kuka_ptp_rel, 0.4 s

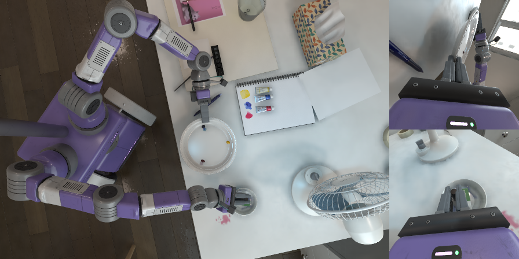R joints -21 82 12 38 108 -16 45, 751 184 789, 79 38 -49, 43 -90 -1, 13. L joints -92 -38 -125 102 28 51 154, 445 362 813, 59 -71 -39, 27 -28 92, 7. Torso joints 27. Camera 463 262 1825, -3 4 -100, 84 54 0

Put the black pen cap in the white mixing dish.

R: PTP_REL {A1 -0.37, A2 0.58, A3 -1.59, A4 0.08, A5 -1.06, A6 0.85, A7 2.03}
R: GRIP(25.5)
L: GRIP(0.4)
